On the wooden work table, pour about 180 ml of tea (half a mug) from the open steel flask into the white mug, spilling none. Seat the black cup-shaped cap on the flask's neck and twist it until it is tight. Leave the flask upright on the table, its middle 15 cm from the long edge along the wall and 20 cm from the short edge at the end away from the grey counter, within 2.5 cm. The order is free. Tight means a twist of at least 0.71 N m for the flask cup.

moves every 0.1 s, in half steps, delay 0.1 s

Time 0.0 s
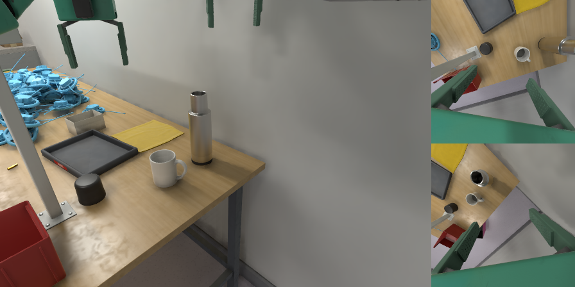C529 R510514421499600498598502520104e521486334 L432531403500600499598501520104e416505318

hold
B501499494
B505495479
B508492464
B510490457
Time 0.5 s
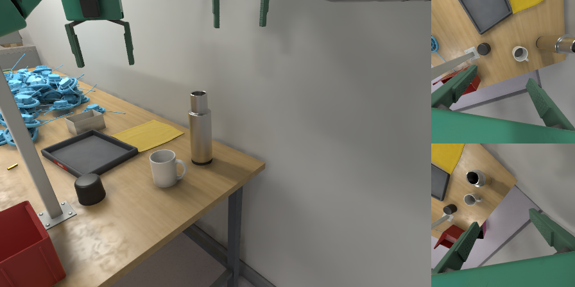C529 R519514420499600498599501514104e525486333 L439531407499600499599501514104e419505324

B508492463
B505496479
hold
hold
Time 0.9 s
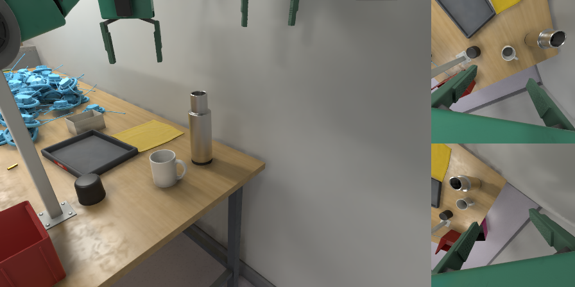C529 R530514419498600498600502507104e530486331 L450531412499600499600501507104e424505330

hold
hold
hold
R500502500 L500502500
R500510500e500510500 L500510500e500510500
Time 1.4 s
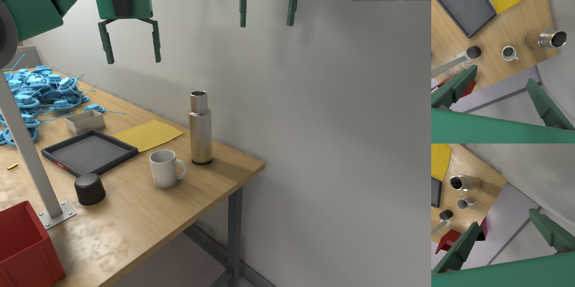C529 R530514419499600498600502507104e530486331 L449531412499600499600501507104e423505330

R500526500e500526500 L500526500e500526500
R500542500e500542500 L500542500e500540500
R500554500e500552500 L500554500e500550500
R500556500e500554500 L500554500e500554500
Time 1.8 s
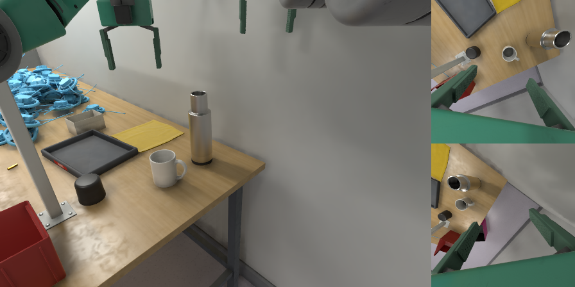C529 R530520419499600498600502507104e530494331 L449537412499600499600501507104e423512330

R500556500e500554498 L500554500e500554500
R500550500e500550500 L500548500e500550500
R500546500e500548500 L500546500e500546500
R500542500e500544500 L500544500e500544500
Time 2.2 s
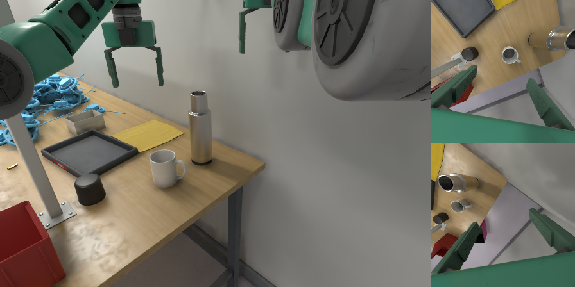C529 R530531419499600498600502507104e530504331 L449548412499600499600501507104e423523329

R500544500e500544500 L500544500e500544500
R500538500e500538500 L500538500e500540500
R500526500e502528502 L500526500e502530502
hold
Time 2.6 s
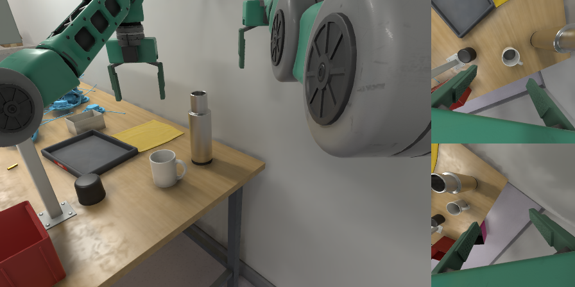C529 R530540419499600498600502507104e530512331 L449556411499600499600501507104e423531330

Re500504500 Le502504502
hold
hold
hold
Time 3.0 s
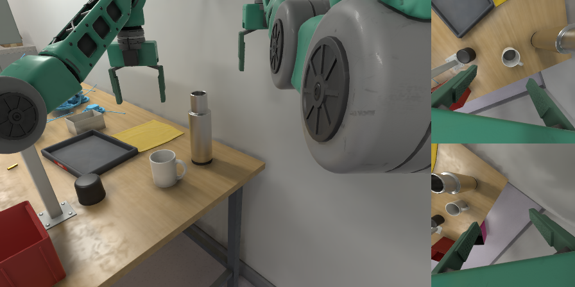C529 R530540419499600498600502507104e530512331 L449557412499600499600501507104e424531330

R511508492498500490500 L498502500
R525516482496502475500 L496506497
R546528466492504456500e488516474 L493510493
R564530453491504440500e487526468 L491514491
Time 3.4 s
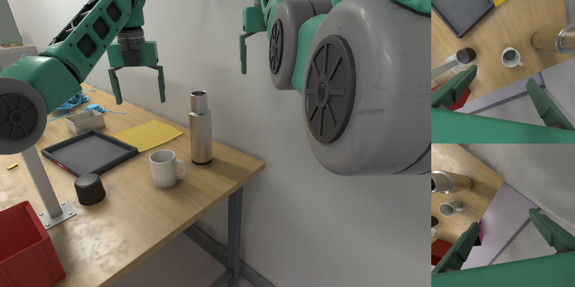C529 R533542416510599496599490506104e528513329 L449557411499600499600501507104e423532329

R580526441484502429500e488528462 L489518490
R589514435481502424500e490526460 L489520490500502500500e493498481
R595500432477502422500e496526461 L489520490e491494478
R596490430473502423500e499526464 L489520492e493498483
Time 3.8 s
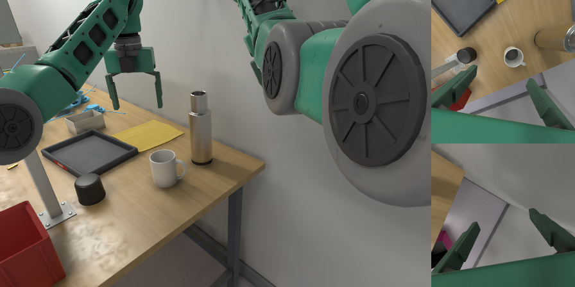C529 R550546405555582486583445508104e527519321 L447561409499600499600501506104e422533326

R585482432467502424500e501524468 L489524492
R576472437465504424500e502522472 L489520494
R563464443463506426500e504514476 L489522494
R550460449464506432500e505506483 L489522494
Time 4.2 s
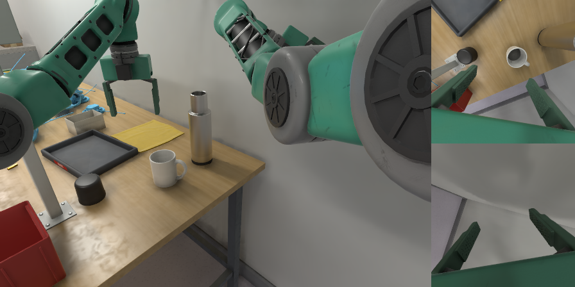C529 R567542391587539471546414523104e527524315 L445565408499600499600501506104e421535323

R531468466471504449500e504496488 L490516497500502500500
R517480482480502469500 L494510497
R509486491487502478500 L496508499
R507488493489502482500 L496508499
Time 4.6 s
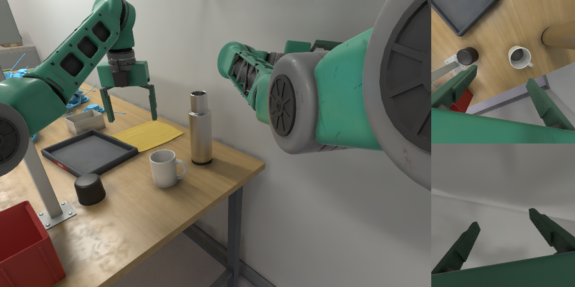C529 R573536385593504465518409538104e528523313 L443568407499600499600501505104e420536322

R507488495489502482500 L496506499
R505488493489504482500e503540496 L496506497e498500498
R503488490489504482500e501536496 L496506499e498504498
R501484490485504476500 L494508497
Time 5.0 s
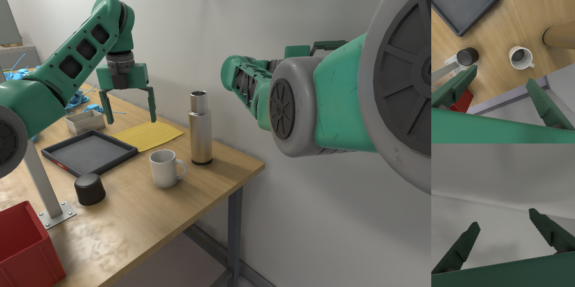C529 R575534384593491463509411544104e528526313 L442569407500600499600500505104e420537321

R497470491472508457500 L490512499
R489466494460512443500 L486522496
R477470503457514437500 L483526495
R463478515455516435500 L483526495
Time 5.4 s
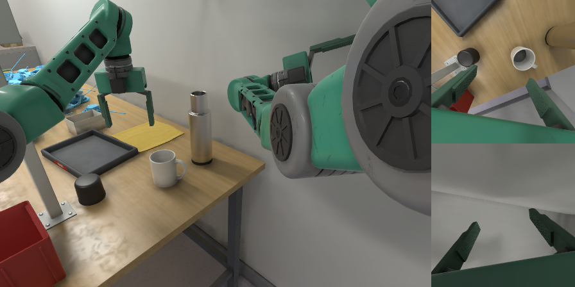C529 R573528382581454464485423563104e529533313 L440573406500600499600500505104e418539320

R452488525455518435500 L483524495500502500500
R440498533455520435500 L483524495
R429510542457522435500 L481528493
R420524551457524435500 L479526493
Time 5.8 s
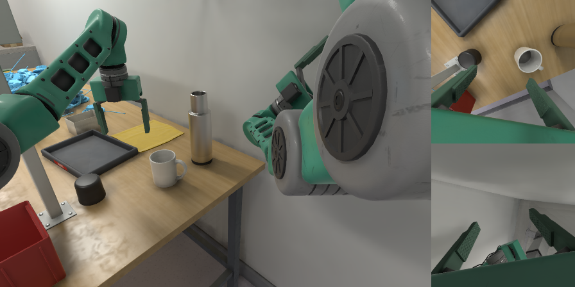C529 R563526387546415476467459585104e530542315 L436578405500600499600501504104e417541317

R414538558459524435500 L477524494
R412550561462524433500 L475524494
R407562565464526434500 L475524492
R407572569464528432500 L475524492500502500500
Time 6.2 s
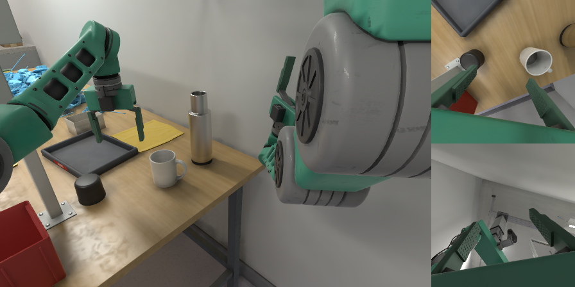C529 R545533399500400498474498596104e532548320 L431583404500600499600501504104e416543314

R409584569466528432500 L475526492
R415596568470526433500 L473528492
R415606570472526431500 L469530491
R419608571472526429500 L469528491
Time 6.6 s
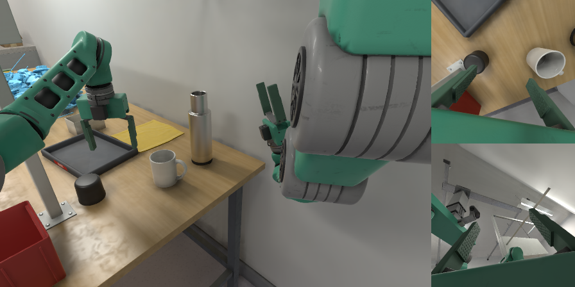C529 R526551413458413524499527596104e535549325 L426589402500600499600500503104e414545311

R423610565475526425500 L467528489
R429610558477524424500 L466528487
R436606551479524422500e491506464 L463528488500502500500e496502489
R441598542483522425500 L461526490e494506483
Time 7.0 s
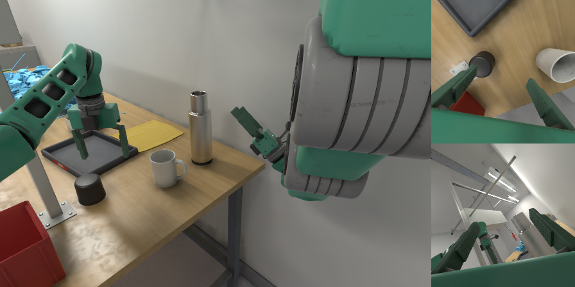C529 R511573425427449545531534589104e536549323 L419594400500600499600500503104e413547308

R446588534485520423500 L458528486
R453574527485518423500 L458526484
R462554523487514423500 L460526484
R471536516492512434500 L466522487
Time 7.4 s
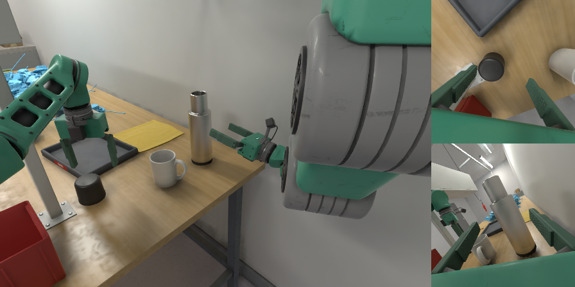C529 R500591432419496558557518580104e532548312 L411600397500600499600500502104e412548305

R480518513495508451500 L473518490
R489510506497504469500 L483510493
R495502503498502486500 L492504497
hold
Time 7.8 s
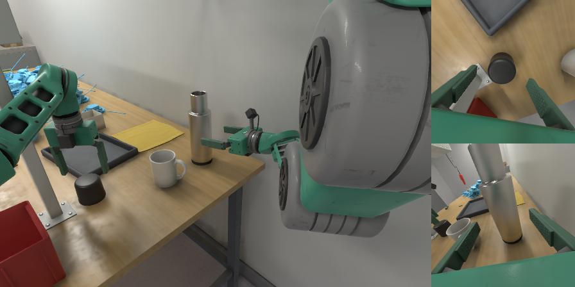C529 R496595434424522562563501577104e530547307 L406603395500600499600500502104e411549303

hold
hold
R493502505 L500512500
R486506514 L500524500
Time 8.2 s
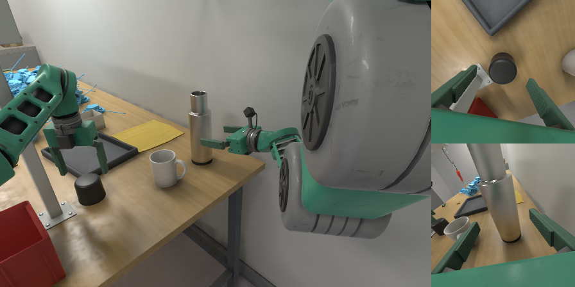C529 R496595434425523562564501577104e530546307 L406604395500600499600500502104e411549303

R472514524 L502540500
R461518532 L502548502
R454518538 L502554500
R454514539 L500552500
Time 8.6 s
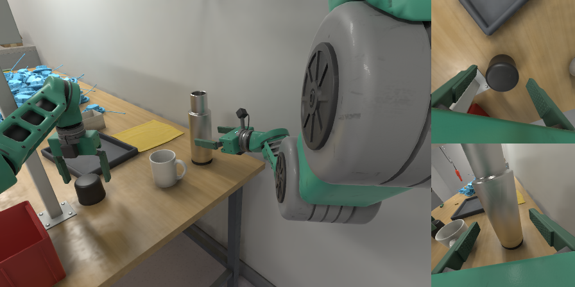C529 R489598440425523562564501577104e530547314 L406613395500600499600500502104e411550303

R458510536 L500546500
R465508529 L498540498
R477504521 L498528498
R486504512 L498518498
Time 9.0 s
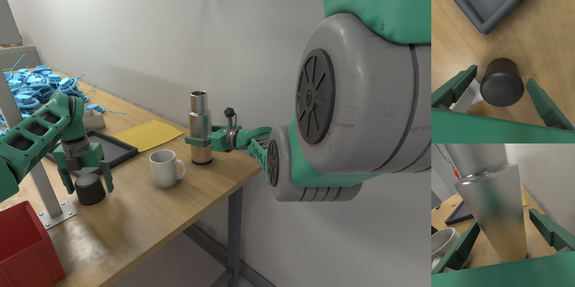C529 R481600446425523562564501577104e529546321 L406621395500600499600500502104e411551303

R493502507
L500504500
hold
R500500498500500500460 L500500500500500500460
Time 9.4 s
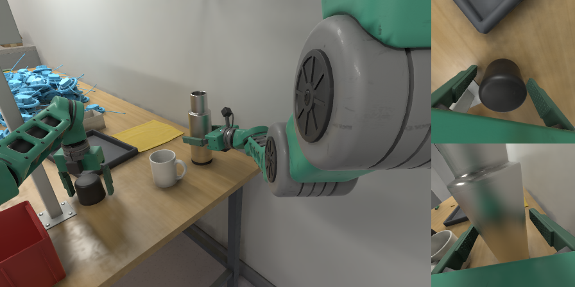C529 R480600447425523562564501577104e529546322 L406622395500600499600500502104e411551303

R500500498500500500460 L500498500500500500460
R500500500500500500460 L500498500500502502460
L500500500
L502500500500500500460
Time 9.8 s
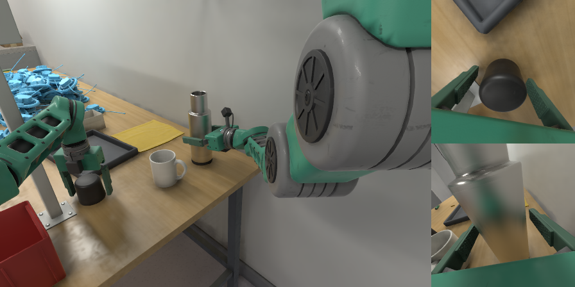C529 R480600447425523562564501577098e529546322 L406622395499600499600501502090e411551303

R500500500500500500460 L502500500500500500460
R500500500500500500460 L500500500500500500460
R500500500500500500460 L500500500500500500460
R500500500500500500460 L500500500500500500490
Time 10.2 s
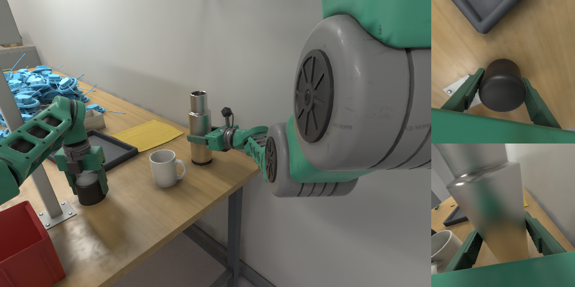C529 R481600447425523562564501577074e529546322 L406622395499600499600501502072e411551303

R500500498500500500490 L500500500500500500490
R500500498500500500490 L500500500500500500490
R500500498500500500490
hold
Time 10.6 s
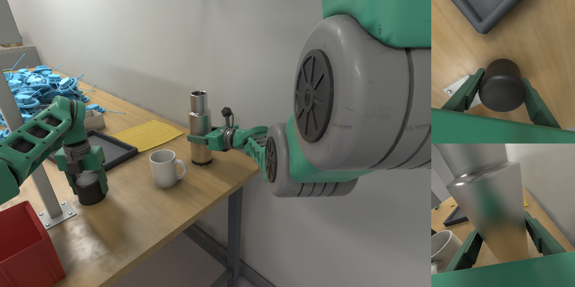C529 R481600447425523562564501577074e529546322 L406622395499600499600501502072e411551303

hold
hold
hold
R500492498 L500492498
R500482498 L504480501
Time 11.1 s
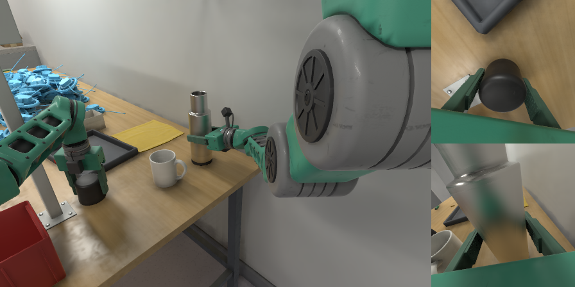C529 R481600447425523562564501577074e529546321 L406622395499600499600501502072e411551303

R500468500502500498500 L514460512
R497456506507500497500 L528446530
R497458506513500492500 L545436551
R497464506518500487500 L557436561
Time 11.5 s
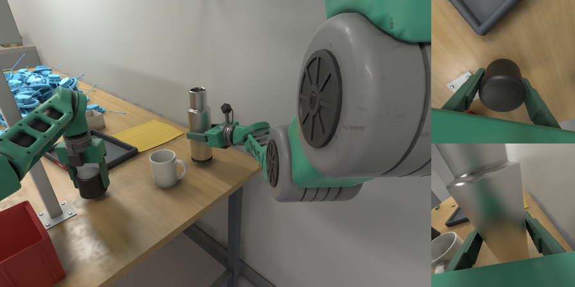C529 R480595447426524562564498577074e529546318 L410613399499600499600501502072e412550307

R499472504525500482500 L559440562500502500500
R499478504530500476500 L552446560500502498500
R499484504530500474500 L546452556
R499490504530500474500 L545454551
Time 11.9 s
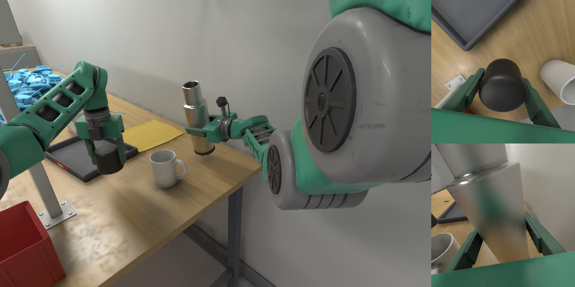C529 R480590447429523567562475574074e529546315 L421602411499600499600501501072e414545320

R501494504530498476500 L543456549500502500500
R501498504532498475500 L539458546
R501502504532500475500 L540458544
R499510504530500474500 L540460542
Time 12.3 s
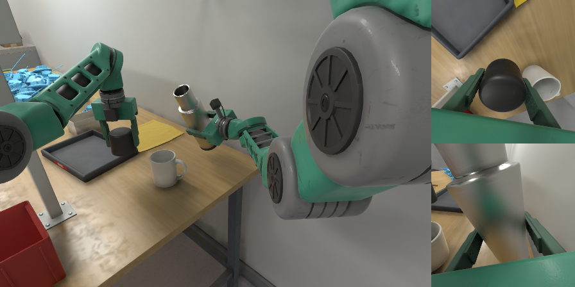C529 R480590448433521571554449566074e529548313 L430593420499600499600501500072e417540330

R500516502530500474500 L540460542
R499520504530500474500 L540460542502502500500
R497528504530500474500 L542458545
R495532503530500476500 L542460543
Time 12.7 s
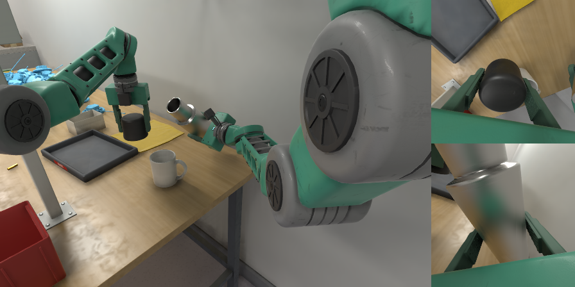C529 R480594449436517575543427553074e528550314 L438585429499600499600501499072e421534340

R496538501530500476500 L540462541
R496538501528500476500 L539466536
R496534499521500481500 L532474527
R496522499516500488500 L524482518
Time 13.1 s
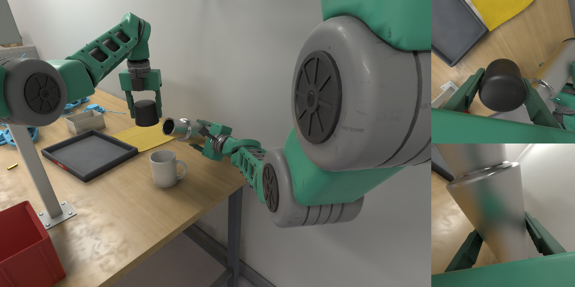C529 R479602449439512578529412537074e528552316 L446578437499600499600501499072e425527347

R498510500 L511492510
hold
R500496502502500498500
L500498502
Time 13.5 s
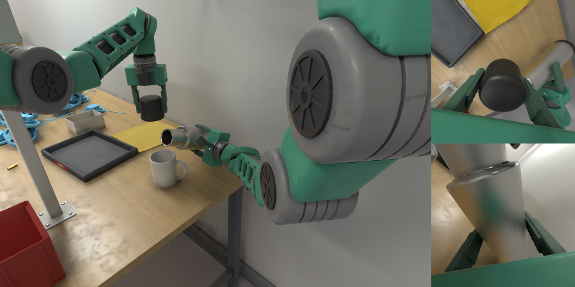C529 R479604449439511579526409533074e528552317 L448576438499600499600501499072e426525348

R500498500
hold
hold
hold
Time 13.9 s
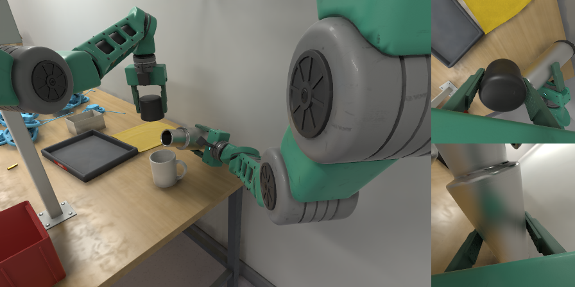C529 R479605449439511579526409533074e528552317 L448576438499600499600501499072e426525349

hold
L500500502
hold
hold
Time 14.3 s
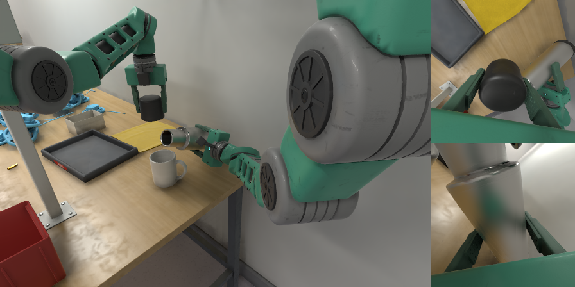C529 R479605449439511579526409533074e528552317 L448576438499600499600501499072e426525349

L500498502
hold
R500496502502500498500
R501494504505500497500
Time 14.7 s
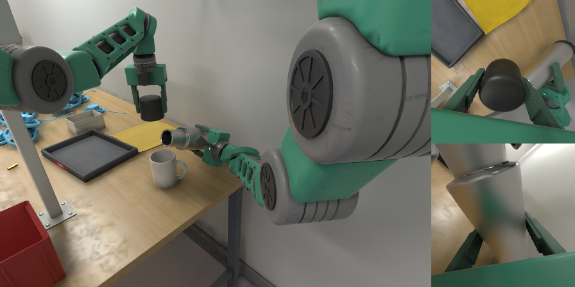C529 R479605449439511579526409532074e528552317 L448576438499600499600501499072e426525349

R503490505511500492500
R505484507516500488500
R505478505519500485500
R503472505521500483500
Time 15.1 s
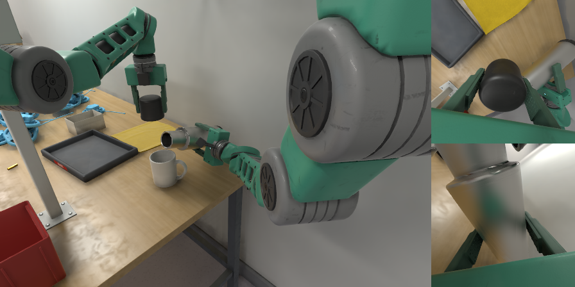C529 R480602450440508580518405524074e528553317 L448576438499600499600501499072e426525349

R503472505521500483500
R501474504518500487500
R501478504516500490500
R500482502511500494500
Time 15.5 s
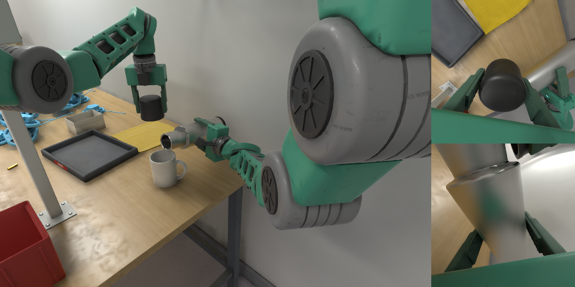C529 R480598450441505580508401512074e528553316 L448576438499600499600501499072e426525349

R500488500507500495500
R498490500505500497500
R500490502505500497500
R499490504505500497500
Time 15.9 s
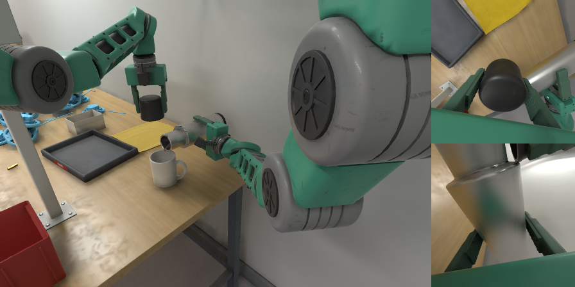C529 R480596450441503581505400508074e528553315 L448576438499600499600501499072e426525349

R500492502
R500492500504500499500
R500492500505500497500
R500492500
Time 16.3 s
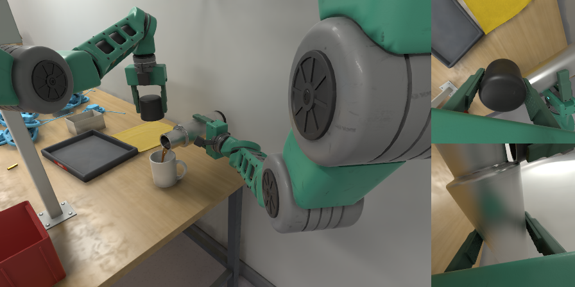C529 R480595450441503581503400505074e528553314 L448576438499600499600501499072e426525349

R500492500505500497500
R498492500
R498492500504500499500
R500490502504500499500
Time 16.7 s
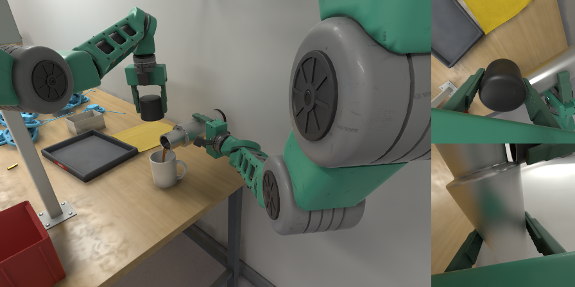C529 R480594450441502581501400503074e528553314 L448576438499600499600501499072e426525349

R500492502505500497500
R500492502
R500494500502500498500
R500494500
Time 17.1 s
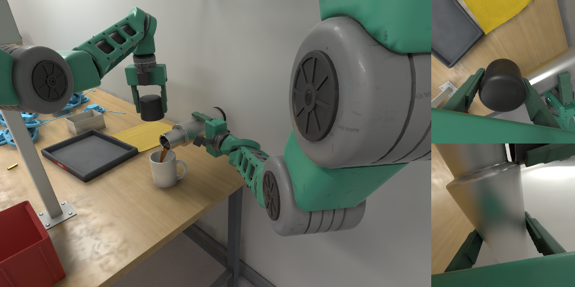C529 R480593450441502581499400501074e528553313 L448576438499600499600501499072e426525349

R500496502502500498500
hold
hold
hold
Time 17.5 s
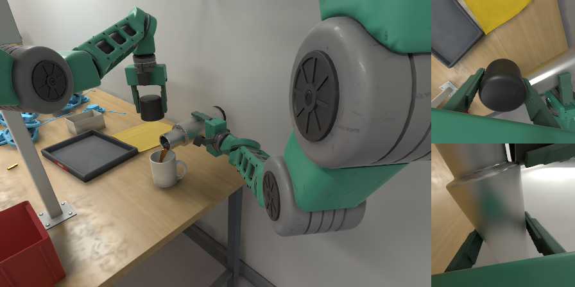C529 R480593450441501581498400500074e528553314 L448576439499600499600501499072e426525349

hold
hold
hold
hold
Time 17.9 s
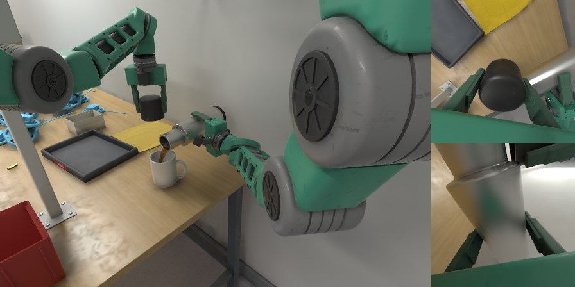C529 R480593450441501581498400500074e528553314 L448576438499600499600501499072e426525349

hold
hold
hold
hold
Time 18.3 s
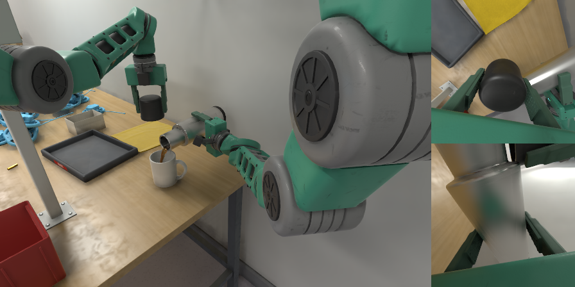C529 R480593450441501581498400500074e528553314 L448576438499600499600501499072e426525349

hold
hold
hold
hold
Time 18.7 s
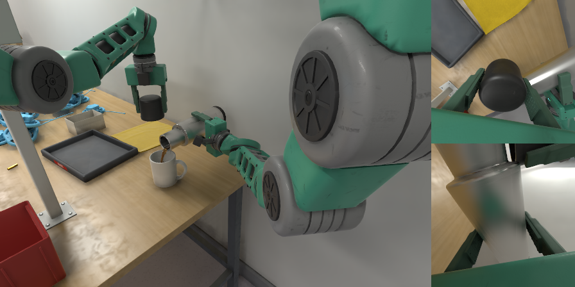C529 R480593450441501581498400500074e528553314 L448576438499600499600501499072e426525349

hold
hold
hold
hold
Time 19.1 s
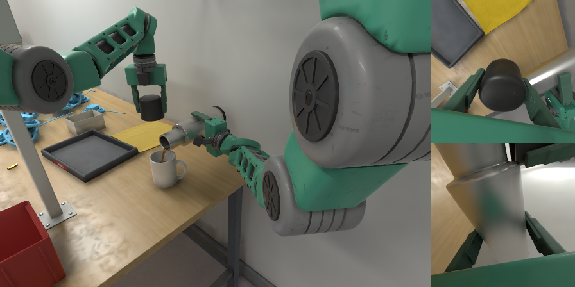C529 R480593450441501581498400500074e528553314 L448576438499600499600501499072e426525349

hold
hold
hold
hold
